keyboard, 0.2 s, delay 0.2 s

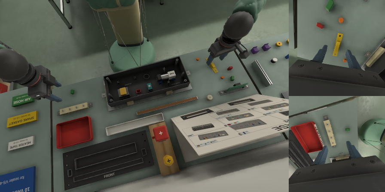R -406 516 216, 0 100 0, -24 0 97, 60. L 296 619 403, 0 100 0, -93 0 -36, 61. Camera 665, -8 94 34, 100 8 0

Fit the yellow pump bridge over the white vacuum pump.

L> a1 f15 s1 x33
